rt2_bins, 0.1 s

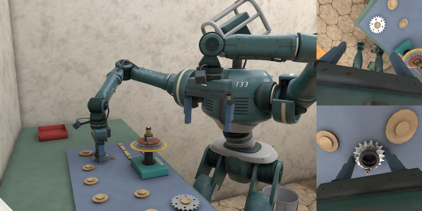R 436 -390 27, 0 0 -100, -50 -87 0, 74. L 455 98 253, 1 -1 -100, 0 -100 1, 110. Base. Camera 1084 428 445, -77 -61 -20, -62 78 0

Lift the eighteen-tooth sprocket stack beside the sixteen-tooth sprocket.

0 128 128 128 128 128 128 106 128 128 128 128 128 128 0 128 128 128
